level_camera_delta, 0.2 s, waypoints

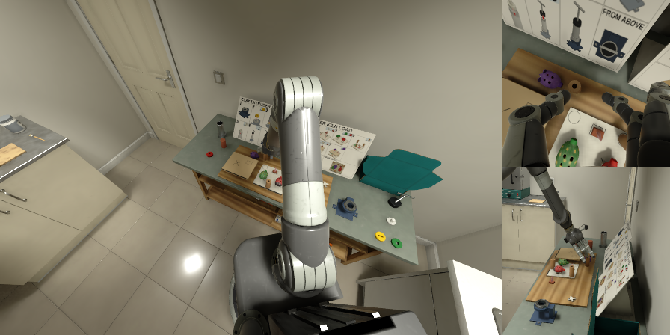R 121 787 723, 6 85 53, 100 -2 -8, 57, tips 0 -41 176, 30 116 165, 0 39 179, -30 125 157. Base. Camera 907, 0 80 61, 100 0 0

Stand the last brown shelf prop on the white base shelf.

R481500520503488500501t500500500i500506495m500500500r500499500 B500500500
